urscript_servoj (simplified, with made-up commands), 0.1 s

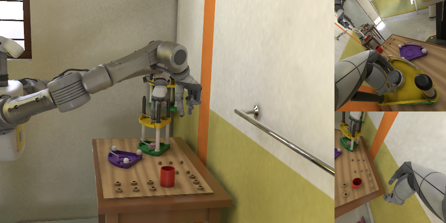R joints 98 73 -71 75 113 -73 -13, 729 -364 341, 0 0 -100, 77 64 0, 17, tips 15 27 134, 17 75 135, 7 47 80, -11 43 71. L joints 84 47 -53 56 119 -98 -72, 731 232 186, 0 0 -100, 26 97 0, 40, tips 14 -21 134, 25 -78 136, 7 -77 135, -11 -47 61. Torso joints 555. Base. Camera 364 -1765 663, 20 95 -22, 98 -20 3
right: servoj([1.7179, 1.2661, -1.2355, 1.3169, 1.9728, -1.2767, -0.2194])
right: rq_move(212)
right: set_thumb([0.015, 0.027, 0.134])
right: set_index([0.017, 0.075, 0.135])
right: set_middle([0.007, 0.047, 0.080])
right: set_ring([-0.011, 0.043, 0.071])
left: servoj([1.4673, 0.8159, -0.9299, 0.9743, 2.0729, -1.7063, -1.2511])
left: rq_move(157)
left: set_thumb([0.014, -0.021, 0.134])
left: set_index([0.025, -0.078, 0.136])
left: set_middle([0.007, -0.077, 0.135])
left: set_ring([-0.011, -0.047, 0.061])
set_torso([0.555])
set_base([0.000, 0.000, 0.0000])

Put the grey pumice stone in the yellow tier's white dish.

right: rq_move(214)
right: set_thumb([0.015, 0.028, 0.134])
right: set_index([0.017, 0.074, 0.135])
right: set_ring([-0.011, 0.044, 0.070])
left: rq_move(162)
left: set_thumb([0.014, -0.022, 0.134])
set_base([0.000, 0.000, -0.0001])
